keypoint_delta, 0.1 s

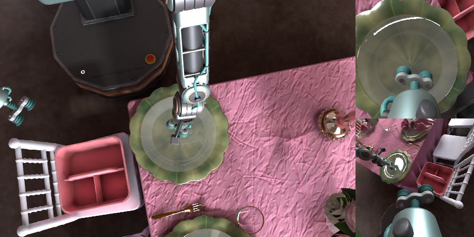R -378 757 171, 59 76 -29, -61 18 -77, 40. L -2 992 170, -16 97 -20, -84 -2 55, 40. Camera 1582, 0 98 20, 100 0 0

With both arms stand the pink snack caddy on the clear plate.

R484555516510484480506485483 L492481521472485477472491477
